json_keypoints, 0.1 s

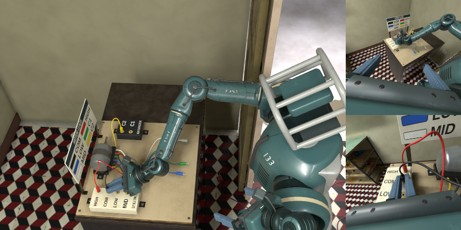R 655 24 57, 87 18 -46, 21 -98 1, 10. L 224 239 373, 67 -53 -52, -67 -74 -11, 110. Base. Camera 278 816 1398, 10 -65 -75, -99 -10 -5
{"right": {"points": [551.1, 2.6, 112.2, 652.3, 39.0, 56.9, 658.6, 9.4, 57.2]}, "left": {"points": [143.8, 301.8, 435.4, 180.7, 190.6, 365.6, 267.4, 286.5, 379.5]}, "base": [0.0, 0.0, 0.000]}

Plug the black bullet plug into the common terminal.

{"right": {"points": [550.6, 2.3, 99.1, 652.4, 33.8, 43.0, 656.6, 14.1, 43.2]}, "left": {"points": [144.7, 302.0, 435.3, 181.6, 190.7, 365.5, 268.2, 286.7, 379.4]}, "base": [0.1, 0.0, 0.000]}
